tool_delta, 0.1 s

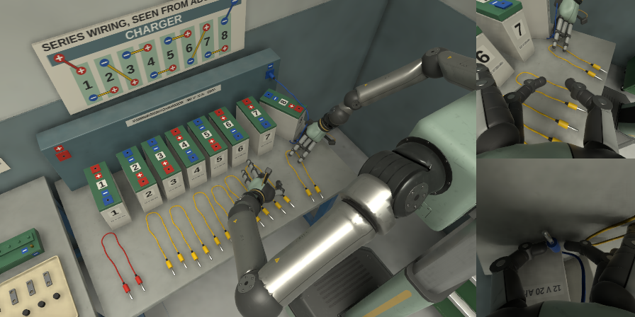R 291 1173 907, -50 86 10, -33 -9 -94, 24, tips 0 -22 129, 23 104 128, 0 20 131, -23 97 134. L 144 1041 634, 42 52 74, 85 7 -52, 30, tips 0 25 145, 23 -101 130, 0 -23 146, -23 -103 129. Base. Camera 1918, 2 82 57, 100 -2 0

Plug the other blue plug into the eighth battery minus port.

R502500500500500500490t500505499i500499501m500495500r500505495 L500500500500500500501t500500500i500498499m500499500r500500501 B500500500
